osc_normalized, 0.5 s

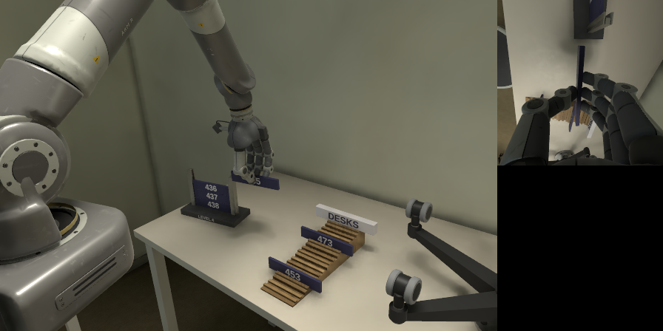R 694 -9 205, 15 -3 -99, 98 -13 15, 1, tips 0 -15 175, 30 10 177, 0 9 178, -30 9 178. Base. Camera -210 -495 652, 81 45 -38, 45 -89 -8

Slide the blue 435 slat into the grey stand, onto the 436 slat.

[0.267, 0.711, -0.017, 0.013, 0.049, 0.077, 1.00, 0.000, 0.000, 0.000, 0.000, 0.000, 0.000, 0.000, 0.000, 0.000, 0.000, 0.000, 0.000, 0.000, 0.000, 0.000]
